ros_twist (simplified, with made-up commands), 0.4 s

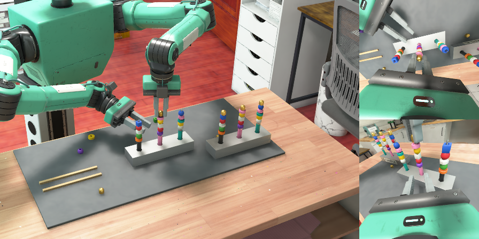R 556 -49 88, 91 30 -30, 31 -95 0, 27. L 619 -36 168, -1 0 -100, 64 77 0, 15. Camera 1614 -985 1035, -58 60 -54, 70 71 4

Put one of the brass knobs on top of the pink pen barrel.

right_twist: {linear: {x: 0.037, y: 0.007, z: -0.022}, angular: {x: -0.01, y: 0.02, z: -0.15}}
right_gripper: {position: 0.027}
left_twist: {linear: {x: 0.000, y: 0.001, z: 0.000}, angular: {x: 0.00, y: 0.00, z: 0.00}}
left_gripper: {position: 0.012}
